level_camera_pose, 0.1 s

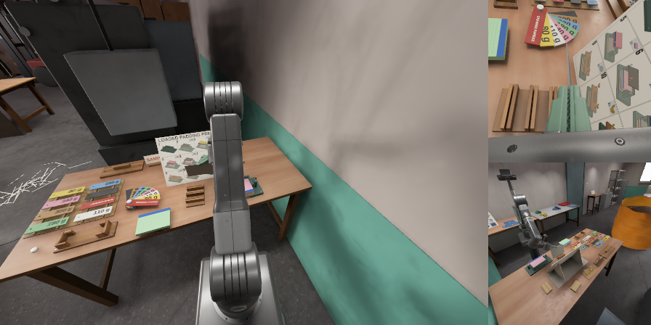R -235 566 671, -83 55 -5, -22 -24 94, 1. Base. Camera 763, 0 64 77, 100 0 0
R441642418417555495478476594001 B500500500

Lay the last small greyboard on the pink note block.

R455638418413549506478451584000
